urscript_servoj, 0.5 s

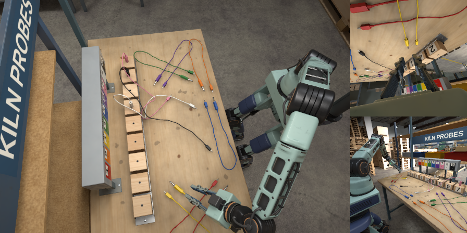R joints -41 55 17 70 -58 73 -57, 549 357 135, 47 -45 -76, 69 72 0, 28. Torso joints 383. Base. Camera 664 421 1008, -10 -40 -91, -99 16 4
servoj([-0.7227, 0.9684, 0.3006, 1.2292, -1.0050, 1.2811, -0.9990])
rq_move(203)
set_torso([0.383])
set_base([0.000, 0.000, 0.0000])

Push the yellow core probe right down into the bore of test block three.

servoj([-0.7342, 1.0773, 0.2777, 1.2181, -1.0412, 1.2081, -0.9259])
set_base([0.000, 0.000, 0.0001])
